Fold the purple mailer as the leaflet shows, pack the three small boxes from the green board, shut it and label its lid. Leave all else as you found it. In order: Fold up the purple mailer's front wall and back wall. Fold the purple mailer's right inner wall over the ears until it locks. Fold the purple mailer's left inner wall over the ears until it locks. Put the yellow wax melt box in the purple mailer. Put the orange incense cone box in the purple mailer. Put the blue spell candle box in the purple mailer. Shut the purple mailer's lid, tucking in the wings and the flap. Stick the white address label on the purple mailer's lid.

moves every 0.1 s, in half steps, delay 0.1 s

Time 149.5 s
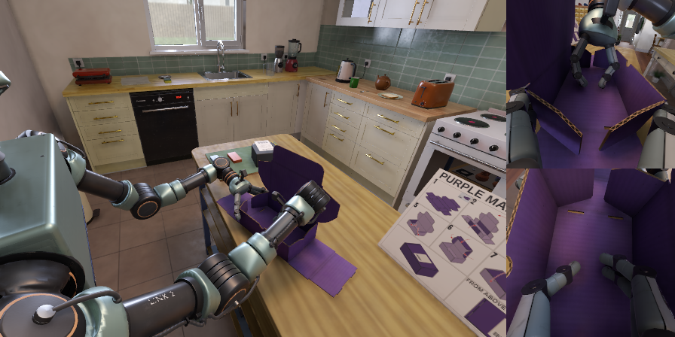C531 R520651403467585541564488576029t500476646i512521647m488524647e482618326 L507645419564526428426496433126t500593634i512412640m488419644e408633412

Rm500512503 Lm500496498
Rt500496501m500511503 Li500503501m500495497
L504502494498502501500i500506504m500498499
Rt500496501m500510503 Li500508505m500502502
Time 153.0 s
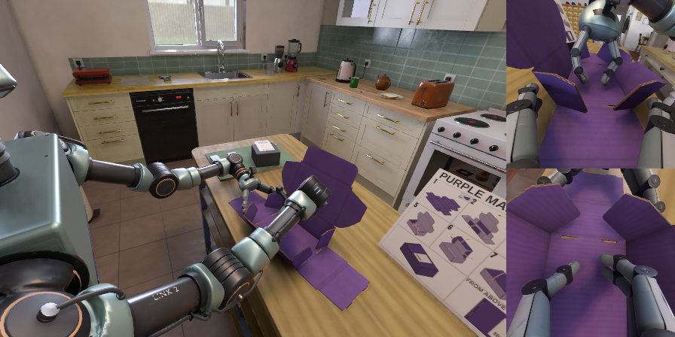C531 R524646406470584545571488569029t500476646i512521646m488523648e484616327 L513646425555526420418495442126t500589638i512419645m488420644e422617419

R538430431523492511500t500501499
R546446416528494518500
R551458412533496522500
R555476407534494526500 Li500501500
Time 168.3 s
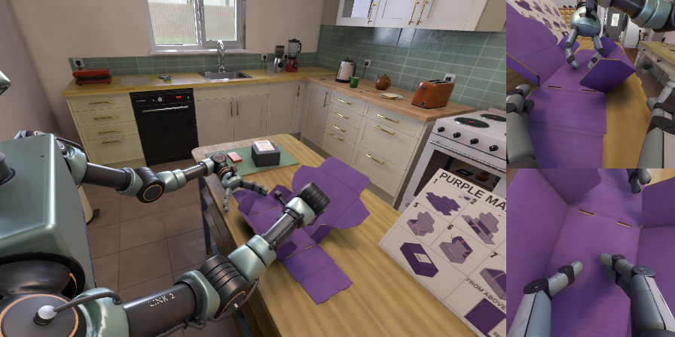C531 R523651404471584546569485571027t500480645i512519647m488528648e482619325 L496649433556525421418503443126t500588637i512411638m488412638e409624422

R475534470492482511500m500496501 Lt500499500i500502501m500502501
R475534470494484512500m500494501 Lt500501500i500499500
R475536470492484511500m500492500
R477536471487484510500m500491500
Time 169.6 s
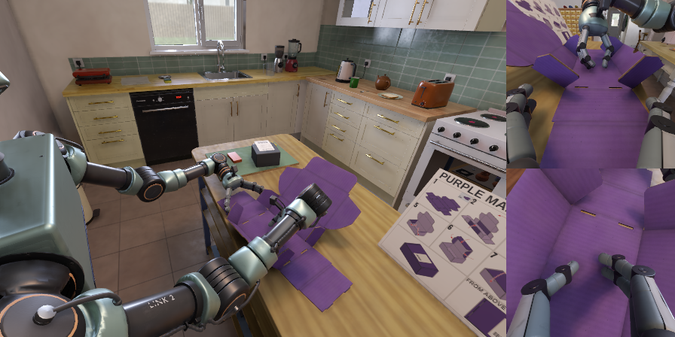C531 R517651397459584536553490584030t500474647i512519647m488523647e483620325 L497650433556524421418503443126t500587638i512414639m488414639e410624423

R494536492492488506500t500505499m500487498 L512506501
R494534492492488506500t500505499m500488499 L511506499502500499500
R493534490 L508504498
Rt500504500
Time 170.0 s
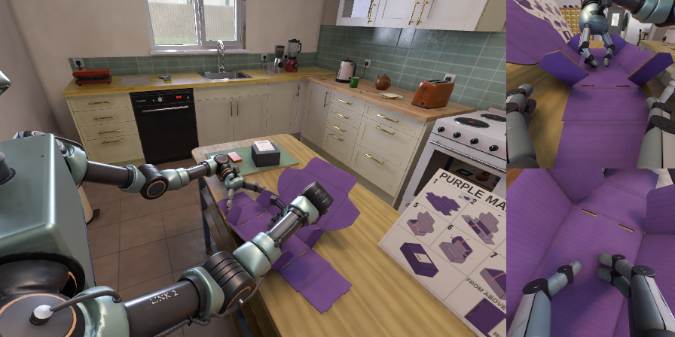C531 R517651397456584532546491588022t500478646i512519647m488515644e485616326 L499651433556525421418503443126t500587638i512414639m488414639e412621423

Rt500503500m500496502
Rm500498503
Rt500502499m500499503
Rm500502504
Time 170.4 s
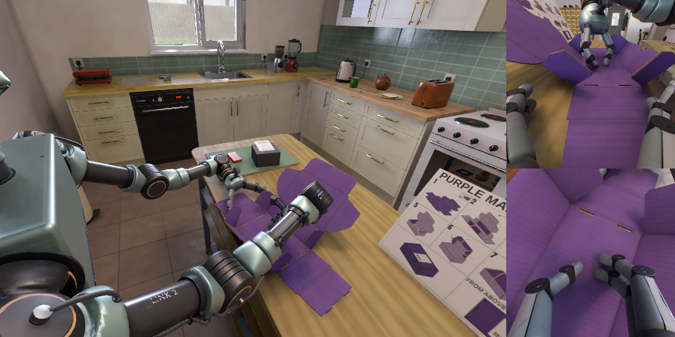C531 R517651397456584531546491588018t500481646i512519647m488512644e485616326 L499651433556525421418503443126t500587638i512414639m488414639e413621423

Rm500505505
Rt500498500m500507505
R493524490m500509506
R494508492495500504500m500511506
R489496496502504508500m500512506
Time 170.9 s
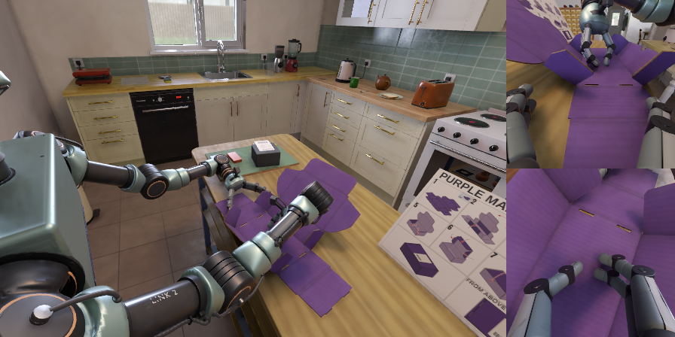C531 R516651397456584531546492588019t500480645i512519647m488512644e485616326 L499651433556525421418503443126t500587638i512414639m488414639e413621423

R481492507515510513500m500513505
R475492512524516517500m500511503
R471492514528516522500
R472494516528514526500m500498498
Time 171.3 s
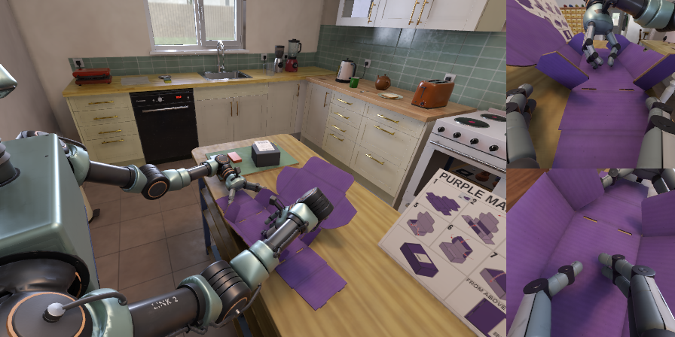C531 R513650399452576543554487583026t500480645i512519647m488525650e482621323 L500651434556525421418503443126t500587638i512414639m488414639e413622423

R472500520527510529500m500495497
R476506520522506527500m500495497
R481518516513502518500
R487524510506500508500
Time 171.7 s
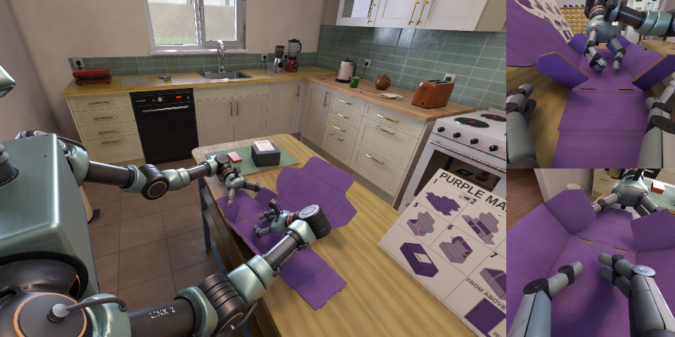C531 R508650404442557558562485577023t500480645i512519647m488520647e481626319 L500651434556525421418503443126t500587638i512414639m488414639e412622423

R491528504502498504500
R496528497
R497528495
hold
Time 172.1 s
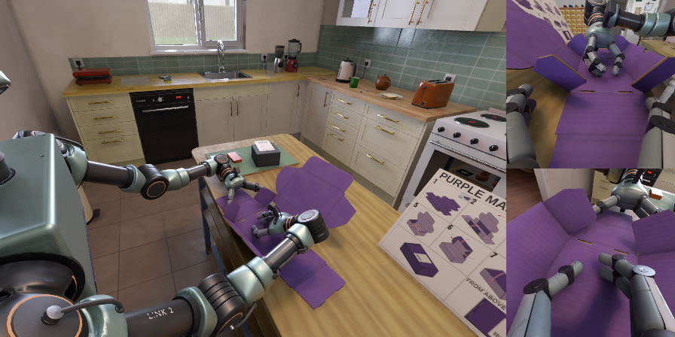C531 R506652405441554559561483577023t500480645i512519647m488520645e481626319 L499651433556525421418503443126t500587638i512414639m488414639e413621423

Rm500499502
hold
R496528491m500500503 L499500498500502500500
R490528485492496506500 L497502493501508502500
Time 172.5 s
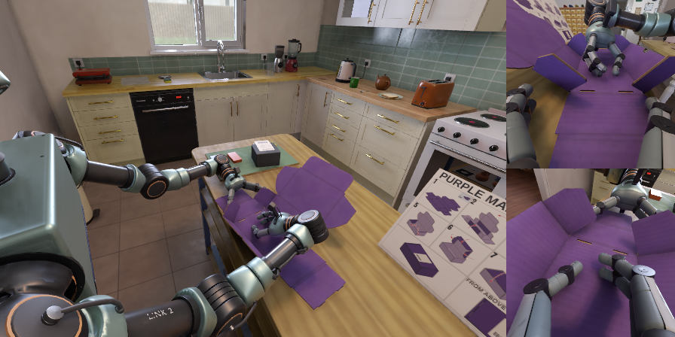C531 R506652405441554560561482577023t500480645i512519647m488520645e481626319 L499651433556525421418503443126t500587638i512414639m488414639e413621423

R483528479491492509500m500499503 L496502487503512501500
R479528475489490510500 L495502485503514501500
R480528476489492510500m500494501 L494502487501512502500
Rm500490500 L497500493
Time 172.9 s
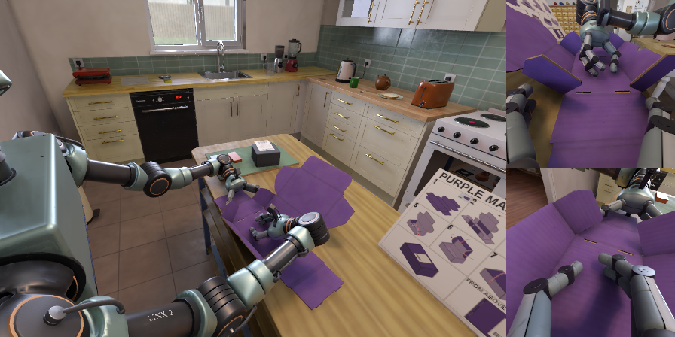C531 R504651402436552557558483580027t500480645i512519647m488529649e481627318 L498652431549526417414504450126t500587638i512414639m488414639e415619423

Rm500486498
Rm500484497
Rm500482497
Rm500481496
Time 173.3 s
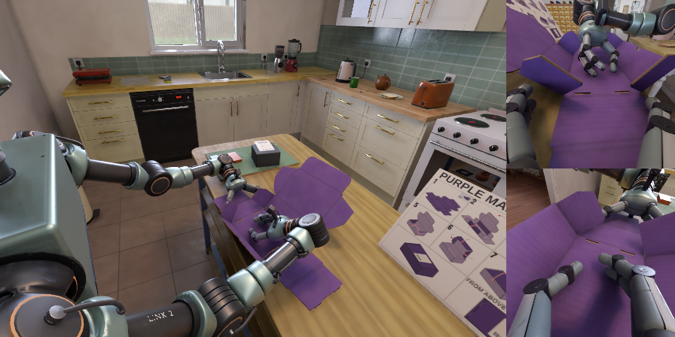C531 R504651402435551556557484580027t500480645i512519647m488529649e481627318 L498652430548526416413503451126t500587638i512414639m488414639e416618423

Rm500480495
Rm500480495 L499500498
Rm500481495
L499500498
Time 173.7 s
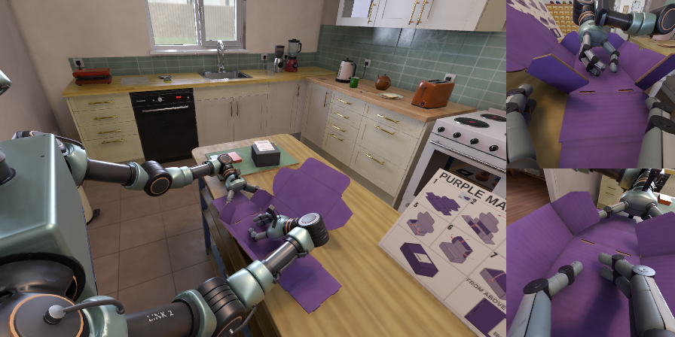C531 R503651402435551556557484581023t500480645i512519647m488520647e481627318 L498652430548526416413503451126t500587638i512414639m488414639e416618423

Rm500486496
Rm500489497
Rm500491498 L503500496502502499500
Rm500493499 L518500487504504498500
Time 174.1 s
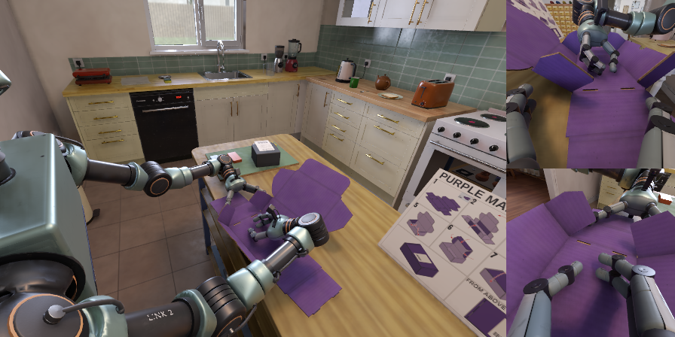C531 R503651402435551556557485581020t500480645i512519647m488514644e481627318 L498652430548526416413503451126t500587638i512414639m488414639e416619423

Rm500494500 L535502472506506499500
Rm500495500 L531502467504508500500
Rm500496501 L511502472500508500500
Rm500497501 L487500477496506497500
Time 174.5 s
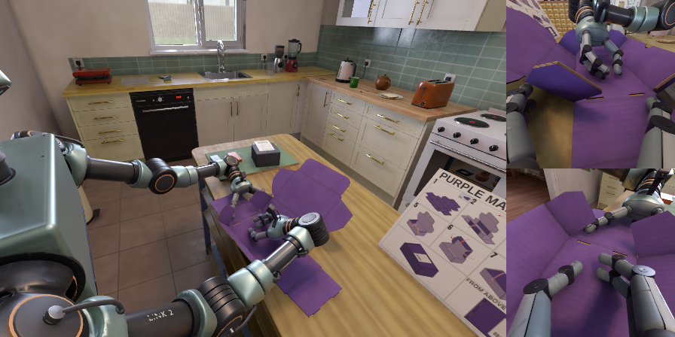C531 R503651402435551556557485581020t500480645i512519647m488515645e481627318 L503652425544528415411505456126t500587638i512414639m488414639e421615422

Rm500498501 L471500476
L466500474498500496500
Rm500500502 L470500474498496496500i500502501
Rm500501502 L479502475500488496500
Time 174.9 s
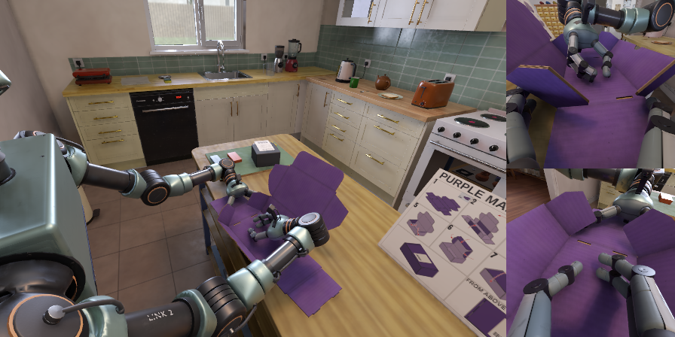C531 R503651402435551556557485581020t500480645i512519647m488515645e481627318 L497652420543526414410506457126t500587638i512411638m488414639e415624418

L490502474500482496500
Rm500503503 L498494477497480499500i500506503
Rm500504503 L505488482495480504500
Rm500505504 L509478491494486507500t500498501i500508504
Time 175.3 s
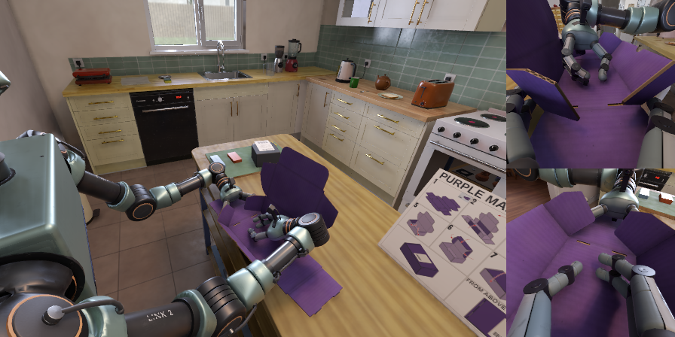C531 R503651401435551555557485581020t500480645i512519647m488514645e481627318 L495652415554526420416507446126t500589637i512411637m488414639e404635412

Rm500507504 L512470497494494512500i500507504
Rm500508505 L511466499491498513500t500495503i500507504
Rm500510505 L512468501491498513500t500494503
Rm500511505 L509478500493498508500t500493504
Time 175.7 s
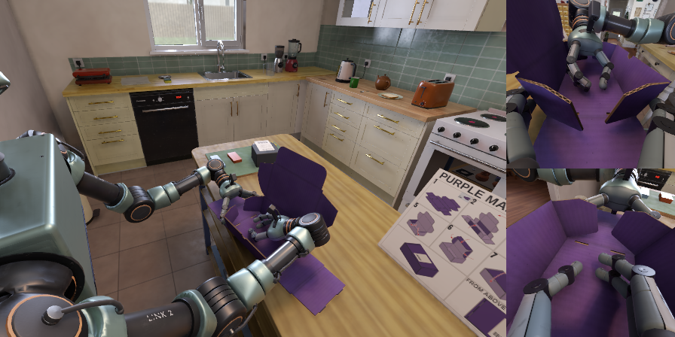C531 R503651401435552555557486581020t500480645i512519647m488514645e481627318 L496647415555526421418498443126t500591636i512414639m488414639e402636411

Rm500512505 Lt500493504i500505503
Rm500513505 L506496499t500494503i500503502m500502501
Rm500514506 Lt500494504i500504502m500504502
Rm500515506 Lt500495503
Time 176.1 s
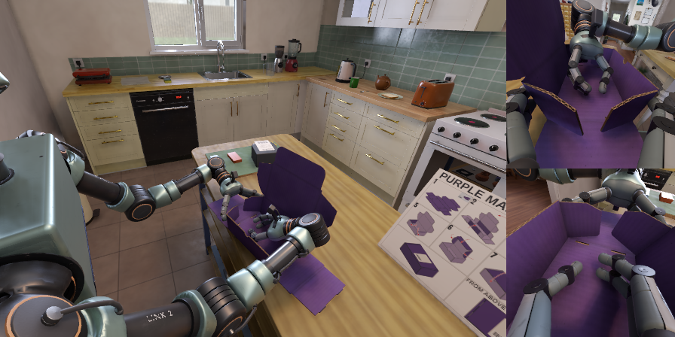C531 R503651401435552555557486581021t500480645i512519647m488515645e481627318 L496645415554526420418495443126t500589637i512415640m488415640e403636412

Rm500515506 Lm500502501
R495534498m500516506 L505498497
R495538498m500517506 L501500493498498501500
R493540499m500518506 L500504491500496500500
R494540501490502502500m500519506 L502510490503494496500t500495503i500506503m500502501
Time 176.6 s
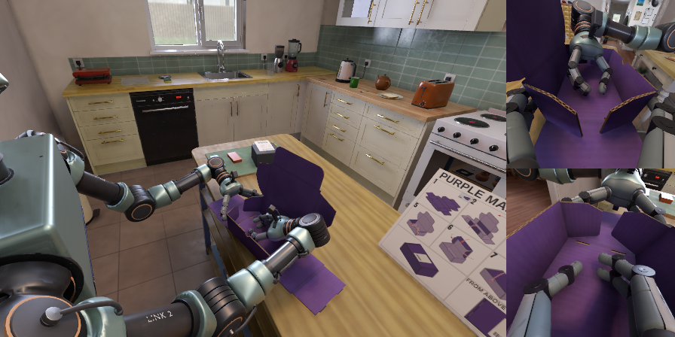C531 R503651401435552556557485581021t500480645i512519647m488516645e481627318 L496645414555526420419494442126t500588637i512415640m488417641e403636411

Rm500519506 L503514492505492496500t500495503m500504502
R493540503m500520506 L504514494505492496500t500494503i500507503m500505502
R493540503489502505500m500521506 L506510495501494497500i500506503m500506503
R494540501490502507500m500521506 L507502497498496501500t500497502i500504503
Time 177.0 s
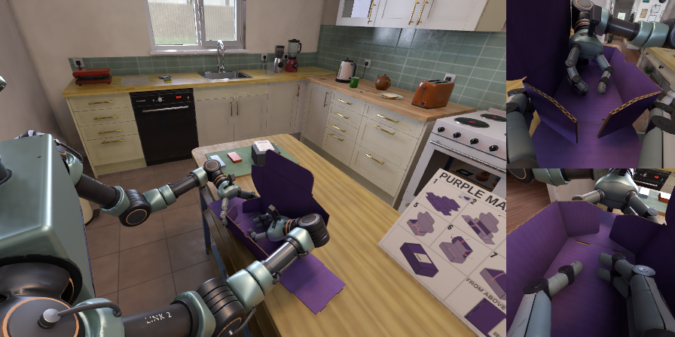C531 R503651401435552556557485580021t500480645i512519647m488517645e481627318 L495646412559527424421499438126t500586638i512417640m488417640e399639409

R494540501m500522506 L506494499495498504500t500497502i500505503m500507504
L507490501494498507500t500495502i500507503m500509504
Rm500523506 L507490501t500498501i500504502m500505502
Rm500524506 L506494499497502504500t500501500i500502501m500503502
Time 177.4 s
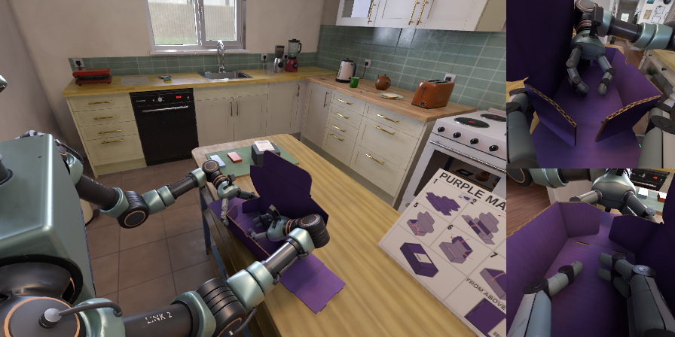C531 R503651401435551556558486580022t500480645i512519647m488517645e481627318 L496646412561527425423496436126t500585639i512417641m488417641e398639408

Rm500524506 L504496500498502501500t500501500i500500501m500503502
Rm500524506 L504498500i500501500m500503502
Rm500524506 Lt500499500i500501500m500503501
Rm500524506 Lm500503501
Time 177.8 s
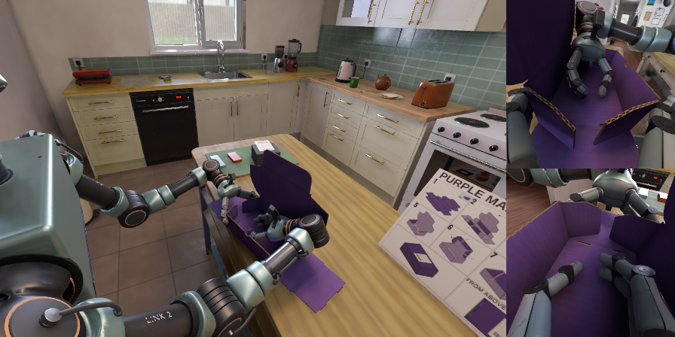C531 R503651401435551556558486580022t500480645i512519647m488519646e481627318 L496645412560526425423494436126t500587638i512415640m488415640e399639408

Lt500499500i500501501m500503501
Lt500498501i500505503m500508504
Lt500493504i500511506m500515507
Lt500488506i500516507m500519508
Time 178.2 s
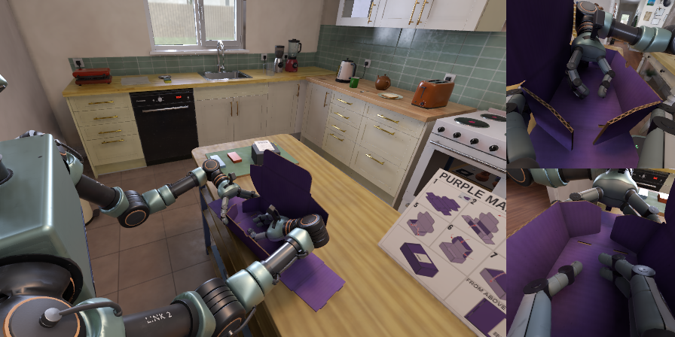C531 R503651401435551556558486580023t500480645i512519647m488520646e481627318 L496645412560526425423494436126t500587637i512413639m488413639e399639408

R496530500 Lm500518508
R496508500 L505500497m500517507
R496486500489500501500 L507500497t500493503i500512505m500514506
R496468500490498498500m500519504 Lt500498501i500506503m500510504
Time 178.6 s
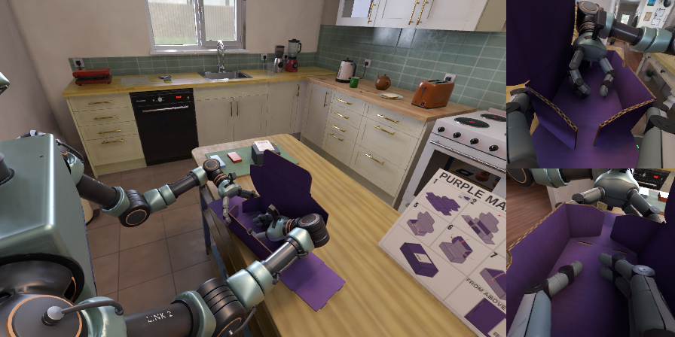C531 R503651401435551556558487580025t500480645i512519647m488523648e481627318 L496645413560526425423494436126t500580641i512420642m488419641e399639409

R498452496490498494500m500499500 L501500497t500501500i500500501m500505502
R503450492485496487500m500483497 Lt500501500i500497499m500502501
R508450485486498485500m500481495 Lt500502499i500496498m500500501
R518450469497508484500m500486496 Lm500498500
